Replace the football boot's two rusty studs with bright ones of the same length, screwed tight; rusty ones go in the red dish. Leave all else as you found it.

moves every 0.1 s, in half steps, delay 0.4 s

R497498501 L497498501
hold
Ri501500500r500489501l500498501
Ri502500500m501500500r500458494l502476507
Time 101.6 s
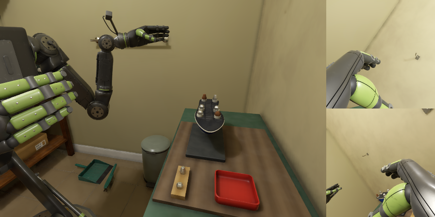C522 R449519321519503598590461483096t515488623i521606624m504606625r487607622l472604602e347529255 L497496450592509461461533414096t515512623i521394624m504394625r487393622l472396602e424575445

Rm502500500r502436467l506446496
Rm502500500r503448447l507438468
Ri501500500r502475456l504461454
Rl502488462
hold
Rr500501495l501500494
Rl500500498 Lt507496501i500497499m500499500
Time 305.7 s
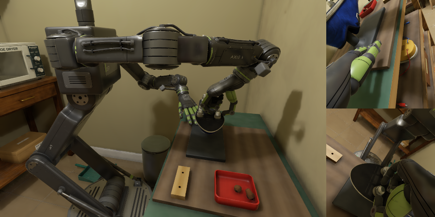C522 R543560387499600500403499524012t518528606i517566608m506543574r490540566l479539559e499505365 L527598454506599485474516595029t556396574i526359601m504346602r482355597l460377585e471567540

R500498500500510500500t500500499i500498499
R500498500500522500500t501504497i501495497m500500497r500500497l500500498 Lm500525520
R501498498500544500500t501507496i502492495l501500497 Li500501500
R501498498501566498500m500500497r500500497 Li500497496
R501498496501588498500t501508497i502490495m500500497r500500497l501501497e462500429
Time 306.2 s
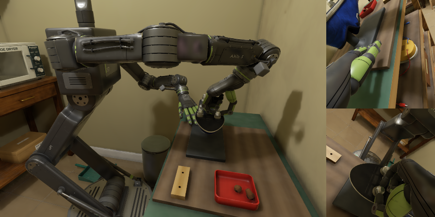C522 R543560387499600500404499529006t517531606i518561608m506543574r490540566l479539559e499505364 L527597454506599485474516595028t556396574i526359601m504347602r482355597l460377585e471568540

R500498496500604500500m500500497r500500497
R500498496500612500500m500500497l500500498e430494406
R500498496501614498500m500500497r500501497l500500498
R498498495503612499500e419486419
R498498495503608499500m500500497r500501497l500501498 Li500501500m501525520
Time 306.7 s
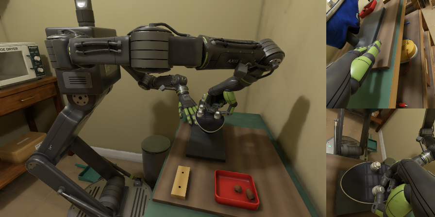C522 R544560386500600499443501582004t518533606i519561608m506543569r490540561l479540555e491505349 L527597454506599485474516595028t556396574i526359601m504347602r482355597l460377585e471567540

R497498497501598498500 Li501497496
R497498497501584498500e452472469
R496498499502574501500t500507497m500501498r500501499l500501499e466460483
R496498499502570501500
R496500499501568498500 Li500501500
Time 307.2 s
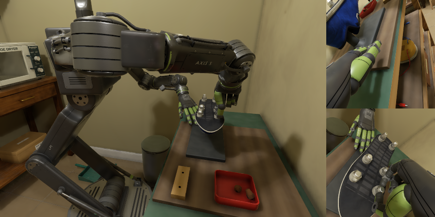C522 R544560386500600499540501592004t518533606i519561608m506543565r490541558l478540552e471501330 L527597454506599485474516595028t556396574i526361602m504347602r482355597l460377585e471568540

R496500500499566497500t500506497i501490495m500501499r500501499l500501499e491492497
R496500500500566500500e501516498 Li500497496
R496500500499572502500r499501499e510524502 Lm500524520
R496500500499580502500i502491495
R496500500498588499500t500505498
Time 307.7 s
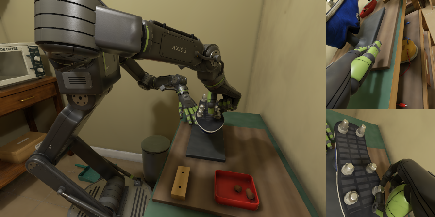C522 R544560385500600499588500547005t518533606i518561608m506544563r490542557l478542551e465494327 L527597454506599484474516595027t556396574i526362603m504347602r482355597l460377585e471568540

R496500500498600499500 Lm500524520
R497500501500610500500e572482560
R497500503500612500500
R497500503497614501500 Lm501525520
R499500504497614501500e568506581
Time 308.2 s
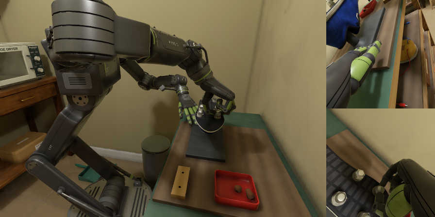C522 R543560385500600500595500470005t518533606i518561608m506545562r489543556l478542551e473496332 L527598454506599485474516595029t556396574i526360601m504346602r482355597l460377585e471568540

R499502504499612502500e558488585
R499502504499612502500e549472588
R499500504499614502500e539472585
R499500502499614502500e532484576
R501500503499600502500e524500558
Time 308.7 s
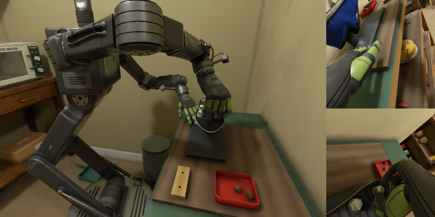C522 R543560385500600500530500405005t517533606i518560608m506545562r489543556l478542551e489495348 L527597454506599485474516595028t556396574i526360601m504347602r482355597l460377585e471568540

R501500503500572500500
R500500500502544501500
R500500500
R500500500500504500500
hold
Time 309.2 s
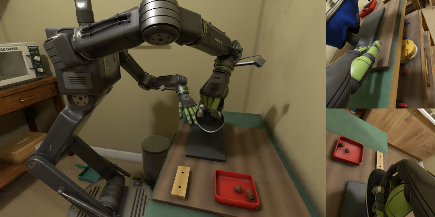C522 R543560386500600499433499426005t517533606i518560608m506545562r489543556l478542551e499491369 L527598454506599485474516595029t556396574i526359601m504347602r482355597l460377585e471568540

hold
R500500500500498500500t501503499i501495498
R500498500500492500500t500501500i500499500
R500496500500474500500t500498500i500502500
R501494498500452500500t499496501i499504500
R499490497500422500500t499495500i499505500e482466479
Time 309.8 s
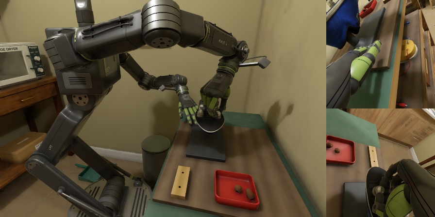C522 R543560386500600499427499432005t517533606i518560608m506545562r489543556l478542551e499492369 L527597454506599485474516595028t556396574i526359601m504347602r482355597l460377585e471568540

R497488497500398500500i500504500e473456464
R497490497500388500500m500499505r500498503l500499501e465462451
R500496496500386500500i500501499m500499506r500498506l501497503e458472440
R500500496499384502500m500500506r501498506l501498506
R499500497499384502500m500500506r500500503l501499503
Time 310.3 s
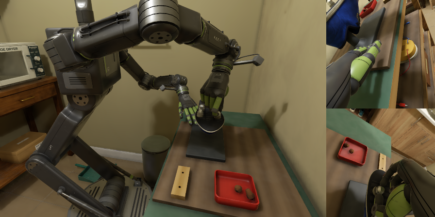C522 R543559386500600500466500406012t517528607i518565608m506545562r489543556l478542551e495485364 L527598454506599484474516595029t556396574i526359601m505347602r482355597l460377585e471568540

R501500498500386500500t501500500m500500505r500500502l500500502e438524409 Li500501500
R503498499501386498500m500499505r500500502l500500502 Li500497496
R501498498501390498500r500499503e430524425
R502496501500396500500r500500502
R502498501500410500500r500500502l500500502
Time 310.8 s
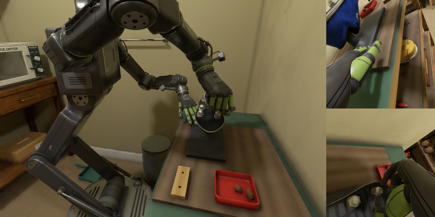C522 R543558385499600499560500420013t517527606i518567607m506544569r490540562l478540555e485481349 L527597454506599485474516595029t556396574i526359601m504347602r482355597l460377585e471568540

R503500499501424498500
R504500500502430501500
R504498500502432501500l501500501 Li500501500m500524520
R504498501501434498500 Li501497496
R502498501499436497500l501499501
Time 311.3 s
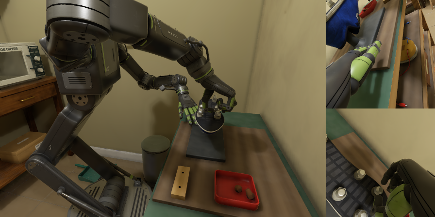C522 R543558385500600499599501514013t518527606i518567607m506543574r490540565l478540558e466489329 L527597454506599485474516595028t556396574i526359600m504347602r482355597l460377585e471568540

R500498500498436499500
R499500502499428502500 Lm501524520
R500500504499420502500 Li500501500
R500500504500412500500
R500500504500400500500e563518549 Li500497496
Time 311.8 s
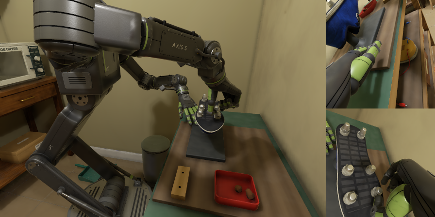C522 R544558385500600499572500569013t518527606i518567607m506543574r490540566l479539560e466495328 L527597454506599485474516595029t556396574i527359601m504346602r482355597l460377585e471568540

R500500504500388500500
R500498504500384500500
R499500504498384499500e578504595 Lm501525520
R497504503498384499500
R495506502498388499500
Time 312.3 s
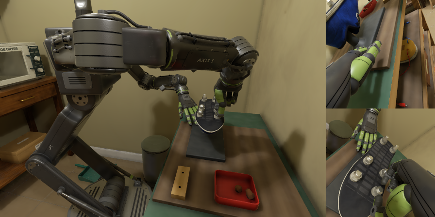C522 R544558386499600499497501600013t518527606i518567607m506543574r490540566l479539560e482503339 L527598454506599485474516595028t556396574i526361603m504346602r482355597l460377585e471568540

R496508500497406501500e535502573
R498506499496432499500e523492549
R499502497496464499500 Lm500524520
R499500497
hold
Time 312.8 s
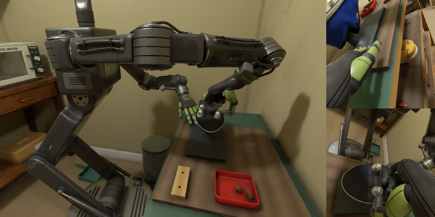C522 R543559387499600502411499546013t518527606i518567607m506543574r490540566l479539560e498505362 L527597454506599485474516595028t556396574i526360601m505347602r482355597l460377585e471568540

hold
Rt500505500i500495500 Lm500525521
R498500499500502500500
hold
R498498499500504500500t500502500i501496500
